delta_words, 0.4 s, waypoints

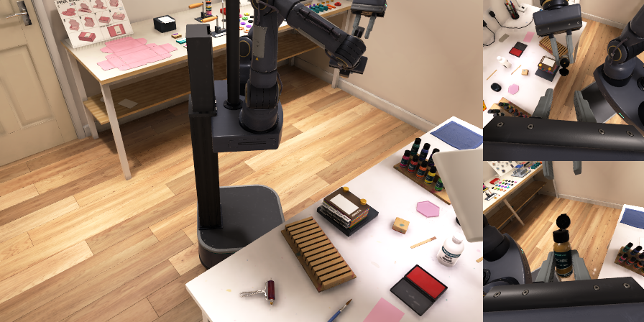R 365 600 1219, 22 62 76, 94 8 -34, 27. L 422 517 1325, -27 78 -56, -85 8 53, 36. Base. Camera 1826, 0 64 77, 100 0 0

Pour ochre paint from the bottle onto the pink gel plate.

R right 1 up 16 near 58 tipnear 13 ccw 4 tipright 1 close 2 L right 0 B500500500
